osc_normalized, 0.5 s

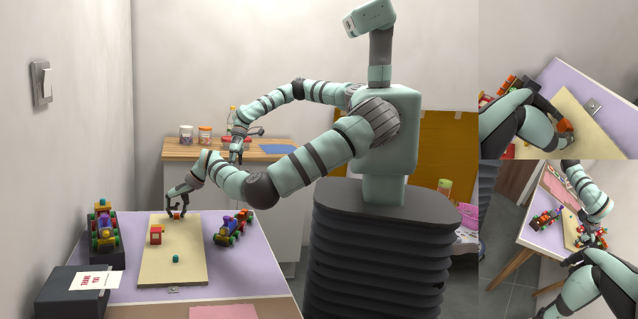R 489 -143 113, 0 -2 -100, 11 99 -2, 61, tips 13 -11 103, 13 89 104, 6 36 62. L 591 164 27, 0 0 -100, -91 -41 0, 11, tips 13 -22 104, 13 -55 106, 6 -37 62. Base. Camera 145 1145 517, 24 -93 -27, -96 -26 5

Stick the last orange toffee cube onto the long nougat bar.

[0.000, 0.000, 0.000, 0.000, 0.000, 0.000, -0.51, 0.000, 0.000, 0.000, 0.000, 0.000, 0.000, 0.000, 0.000, 0.000, -0.002, 0.001, -0.001, 0.000, 0.000, 0.000, 1.00, -0.001, -0.030, -0.011, 0.004, 0.050, -0.014, 0.000, 0.000, -0.010, 0.000, 0.000, 0.000]
